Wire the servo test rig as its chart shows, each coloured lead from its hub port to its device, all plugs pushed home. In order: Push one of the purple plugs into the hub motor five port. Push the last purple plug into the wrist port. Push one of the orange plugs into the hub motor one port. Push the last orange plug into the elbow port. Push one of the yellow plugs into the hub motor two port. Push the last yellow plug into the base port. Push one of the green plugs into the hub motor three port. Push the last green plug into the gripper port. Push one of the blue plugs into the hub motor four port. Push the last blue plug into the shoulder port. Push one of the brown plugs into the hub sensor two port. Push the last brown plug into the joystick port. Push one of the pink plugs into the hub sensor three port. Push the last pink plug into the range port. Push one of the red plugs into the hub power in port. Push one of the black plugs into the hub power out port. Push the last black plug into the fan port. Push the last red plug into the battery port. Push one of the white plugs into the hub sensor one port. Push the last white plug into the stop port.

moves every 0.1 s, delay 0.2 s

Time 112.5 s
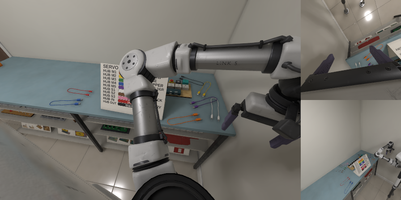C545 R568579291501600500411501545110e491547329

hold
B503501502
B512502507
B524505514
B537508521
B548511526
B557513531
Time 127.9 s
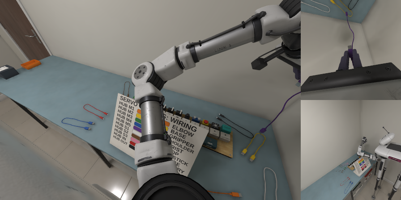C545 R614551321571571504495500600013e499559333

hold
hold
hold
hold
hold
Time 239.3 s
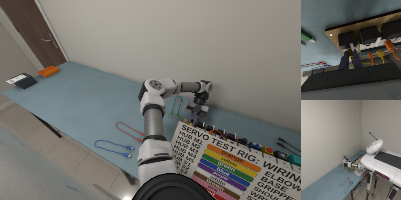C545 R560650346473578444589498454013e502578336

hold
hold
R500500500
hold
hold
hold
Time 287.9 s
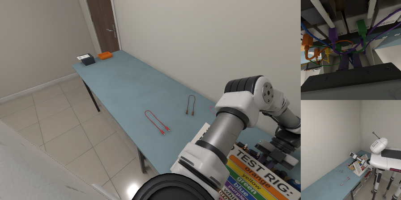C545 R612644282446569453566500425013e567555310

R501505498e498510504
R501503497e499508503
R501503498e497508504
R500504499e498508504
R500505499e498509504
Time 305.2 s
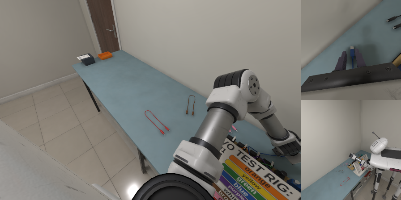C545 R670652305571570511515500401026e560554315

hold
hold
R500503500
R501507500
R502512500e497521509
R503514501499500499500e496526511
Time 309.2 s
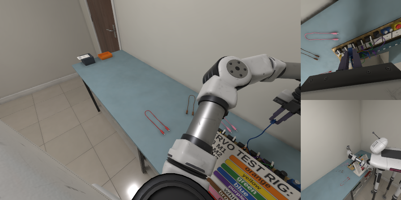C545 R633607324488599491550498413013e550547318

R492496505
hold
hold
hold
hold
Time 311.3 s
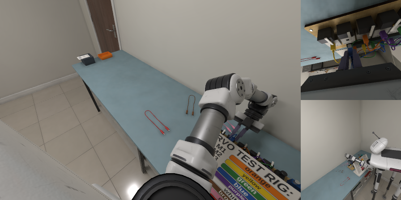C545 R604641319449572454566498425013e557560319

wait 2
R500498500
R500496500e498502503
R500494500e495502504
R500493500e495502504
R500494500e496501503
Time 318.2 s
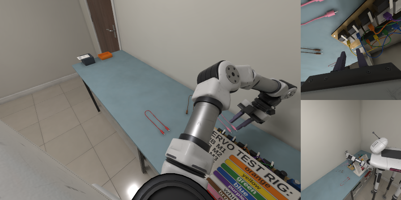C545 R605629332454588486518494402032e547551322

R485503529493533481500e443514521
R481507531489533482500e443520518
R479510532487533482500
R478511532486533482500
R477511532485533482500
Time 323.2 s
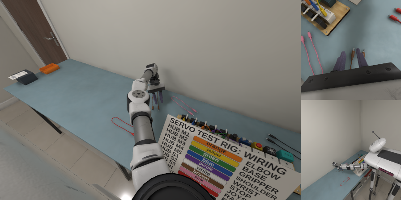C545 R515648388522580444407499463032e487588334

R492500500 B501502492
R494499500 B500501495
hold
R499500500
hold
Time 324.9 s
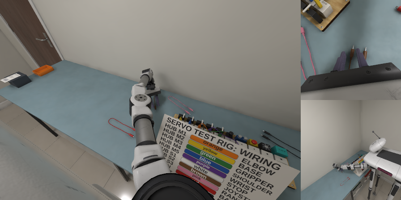C545 R510658389525579444409500459032e490594333

hold
R500505499500500501468
hold
hold
hold
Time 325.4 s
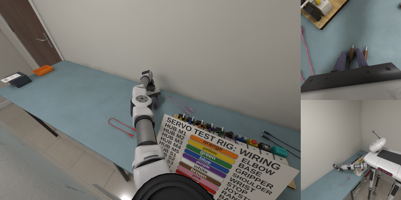C545 R511660389526579445409501458032e491595333

hold
hold
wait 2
R498503499
R498500499
R498495499501501501500
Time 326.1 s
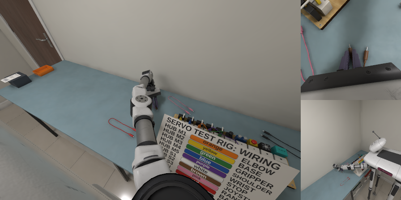C545 R511660389526579445409501458010e490595333

R499489499502501501500
R499481498505501502500
R499476497507501503500
R498471496509501503500
R498466496511502503500
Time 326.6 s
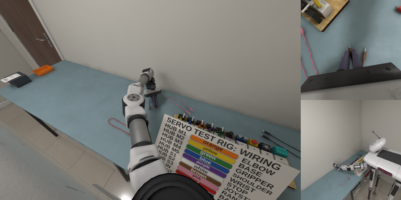C545 R510655388523582448409500459010e483592332

R497460495513503505500
R496455495515504506500
R495449494517504506500
R495445494518505505500
R494441493520506506500
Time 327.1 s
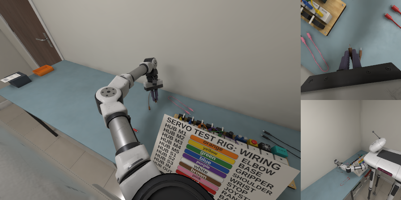C545 R509636386514593467407501464010e464577325

R495438493522507506500
R496437492523508506500
R498437492522509506500
R503441493521509505500e488470476
R509444495520508504500e491481482
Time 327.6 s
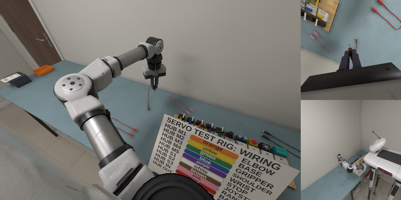C545 R506606382502600503403503475010e450556312

R515448496518508504500e496486488
R521450497516508503500e501494497
R527456497515508503500e506494503
R533461497513507502500e510492506
R540467496511506502500e516496514
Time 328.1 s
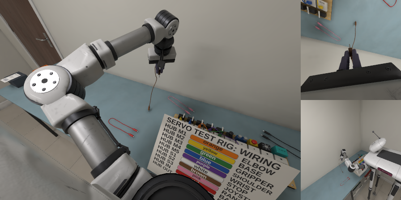C545 R513578380498594535400502490010e446546304

R546472495509506501500e523496519
R552478496508504500500e529491520
R557483496506503500500e536486520
R562488494505502500500e544496528
R565491493e549498528
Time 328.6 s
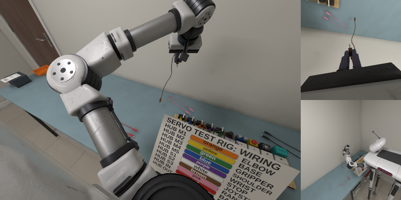C545 R535564377500586551400500500010e456542310

R566495492502501500500
R565496491502500500500
R565497489
R566499488
R566500488501500500500e562504514
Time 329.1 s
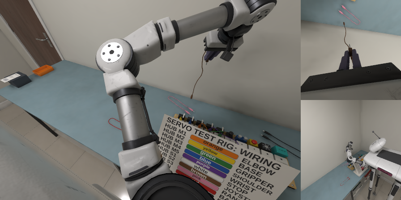C545 R567560373500584554400500501010e480538321

R566501488501499500500e564510512
R564503488e564508506
R561505488501498499500
R555508488501496499500
R550511489501494499500
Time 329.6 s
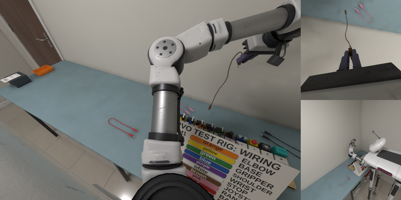C545 R599561367499584554400499500010e511538326

R544515490500492500500
R538518489500490500500
R531522487500488499500
R524525484500485499500
R516528482500482499500
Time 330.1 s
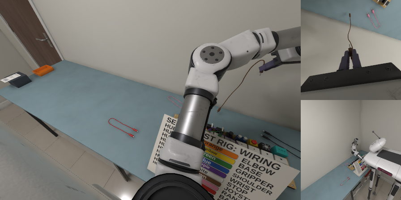C545 R622568361492584554401500486010e538541321

R510530478500480499500
R503532476499478499500
R497533474498476499500e516513496
R493533473498476499500e510507496
R491531473499477499500e506500496
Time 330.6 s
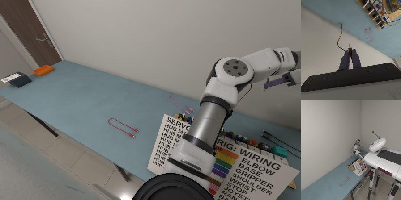C545 R628583351476585548411501454010e553547317

R490527473499478499500e503499497
R490523474498480499500e502498498
R491519475498482498500e502496498
R492516477498484498500e499498500
R493512481499487499500
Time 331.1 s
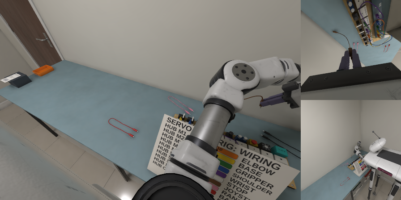C545 R623597338462586534435500424010e556549316

R495511485499490499500
R497508489499493500500
R498505492499495500500
R498502496499497500500
hold
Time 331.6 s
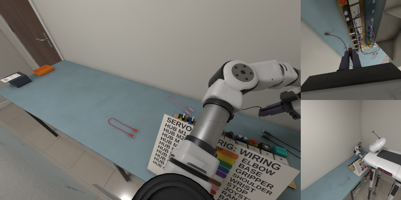C545 R621603329457587525450500413010e556549316

hold
hold
hold
R500502499501499500500
R497508497501495501500e502501499
R494518493501489503500e505502497
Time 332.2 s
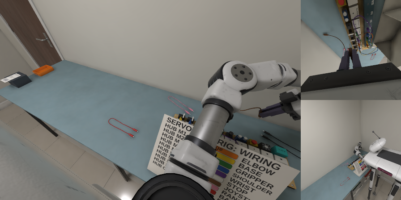C545 R620603329457587523452500412010e555550316

R490526490502483505500e508503496
R487533485502476506500e510506496
R484538481502470508500e512509495
R482541477501463509500e511512496
R482540474500459510500e509515499
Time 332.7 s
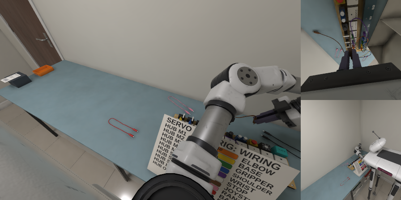C545 R617613325448584515472500404010e558551315

R484537473498456511500e505517502
R488533474496456510500e500516505
R493529477495458509500e496515507
R496524480495460508500e491512510
R499520483495464507500e488510511
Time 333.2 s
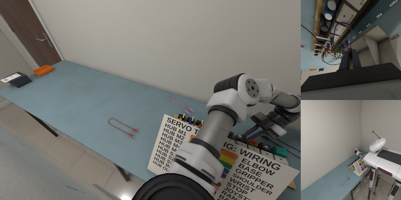C545 R608632312437572472541500409010e562559315

R501516487495468505500e485505511
R503513492495475503500e487505509
R503509495496482502500e490502506
R502505497498490501500
R501502499499495500500
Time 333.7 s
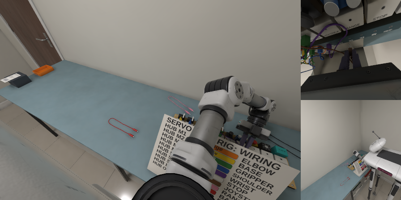C545 R608641304457562434585501447010e557563320

R500500500
hold
hold
hold
R499502500499501500500
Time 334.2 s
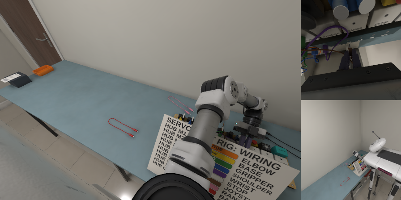C545 R609643304464560428589501455010e555563321

R498505501498501499500e496509504
R498507500e495513506
R499506501e495511505
R500505499e496508503
R500504500e497507503
R500504500e496508503
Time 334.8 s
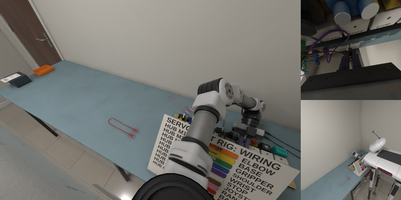C545 R608645304464559428589499454010e554567322

R500505500e497510503
R500505500e499508502
R500506500e498509502
R500507500e497509502
R500509499e497510502
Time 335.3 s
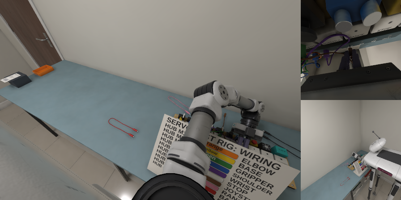C545 R608647304464559428589499454010e552571324

R499509499501499500500
R499510499
R499511499
R499512499
hold
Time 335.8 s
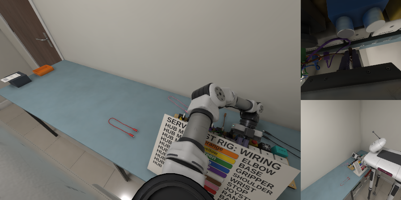C545 R608648304464559427589499455010e552574325

hold
R499506500
R499503500501500500500
R499500500
R499499500
R500502500
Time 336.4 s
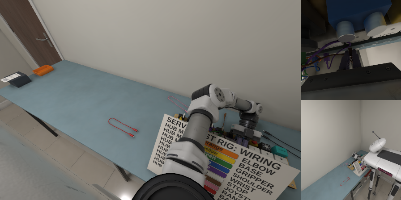C545 R608649304464558427589499455010e552575325

R500505500
R500504500
R499502500
R499501500
hold
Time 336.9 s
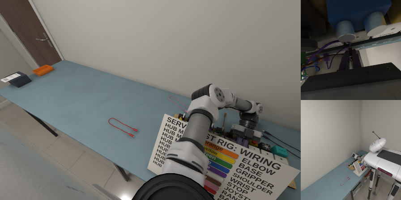C545 R608649304464558427589499455010e552575325

hold
R500501500500501500510
R500501500500501500509
hold
hold
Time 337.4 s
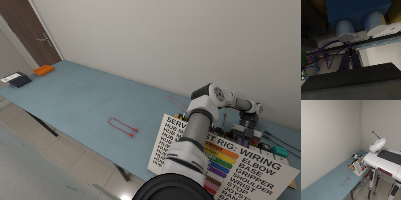C545 R608649304464559427589499455010e551575325

hold
hold
R500498501
R501496503
R503490507
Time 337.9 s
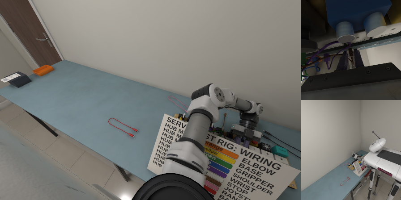C545 R608649304464559428589499455019e551575325

R506482510
R508474515502500499500
R509467518506500497500
R510464522513500494504
R510463525520500491500
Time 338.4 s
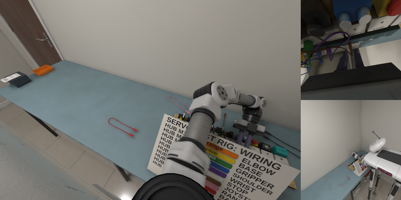C545 R611641309464560429589499455019e552572324

R511467529527500487500e478454501
R511473532533500484500e467461505
R512481538536500482500e462474509
R512489542537500482500e463487510
R512495544535500482500e466497511
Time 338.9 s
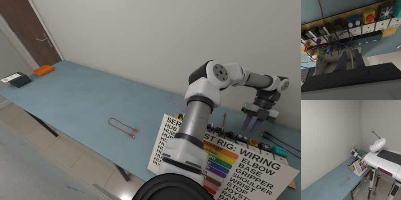C545 R616625323480590462589500455023e544553324

R511500542531500484500e473499508
R508502535524500488500e481502506
R505502524517500492500e488503504
R503502513510500495500
R501501506
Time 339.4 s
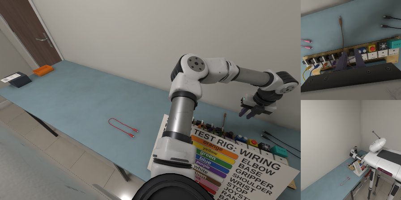C545 R621624342506599512589500455023e530550329

hold
hold
R500501500
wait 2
R500501501501500500500
R501505506504499499500
R502512516508498498500
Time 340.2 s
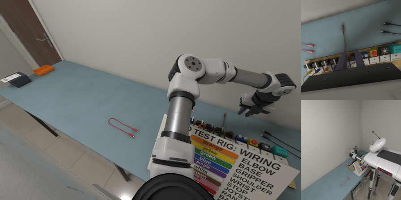C545 R622624345509598518589500455023e528551329

R504520526513496496500
R504526534518496494500e505501499
R505528538521498492500e506499498
R506528538521501491500e507499498
R507528533519505490500e507500498
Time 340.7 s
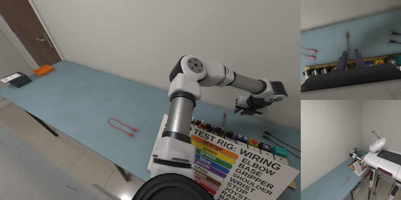C545 R623631354513593535591503459023e529552329

R506528525517509490500e506500498
R504526517513511491500e505499498
R502524508509511493500e505500499
R500520503505510496500e504500499
R499516500503508498500e503501499
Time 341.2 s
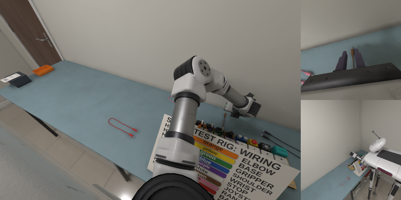C545 R626645368531575558588501452023e533552328

R500508500e501500499
hold
hold
hold
R499504500
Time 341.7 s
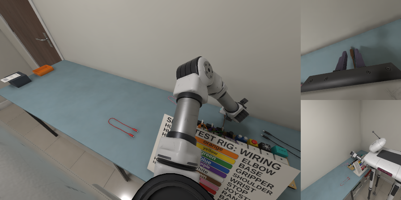C545 R626652369540571558582500443023e534552328

R500508500e495511505
R501514502500501500500e492521509
R502516504e491527510
R502516504e494526508
R502514504e496520505
R502509503e496516504
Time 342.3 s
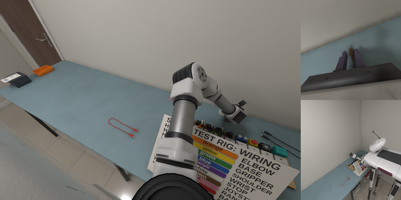C545 R626657370541571558582500442023e532559330

R501505502e496512503
R501503501
hold
R501503501499500500477
hold
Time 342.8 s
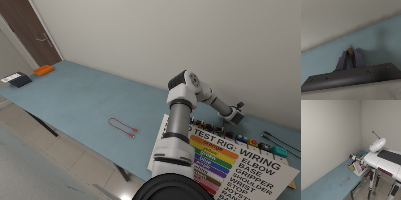C545 R627660371541571558582500442023e530566332

hold
hold
hold
hold
hold
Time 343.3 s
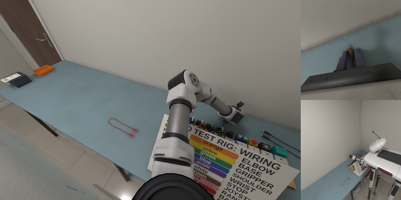C545 R628660371541571557581499442015e530566332

hold
R499503501
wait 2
R499500501498499502500e500500500
R499495501495499504500e498497500
R499485500490499507500e500488498
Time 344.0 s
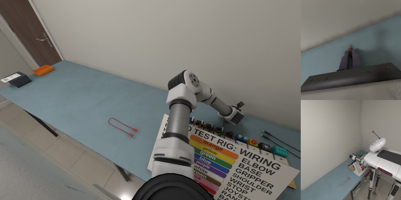C545 R628660371541571557582499442010e530566332

R499474498485498510500e502481496
R499462494480496513500e501486497
R497455489476495515500e504491497
R494449482473493516500
R493445476472492515500
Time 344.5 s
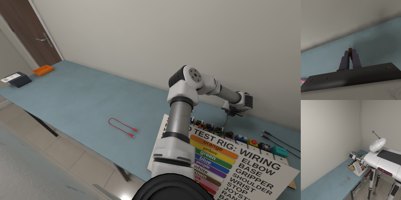C545 R627648370526588540584500446010e530561331

R492444469472492515500
R489448464473492514500
R488456462476492512500
R488465464480493510500
R491475473485495507500
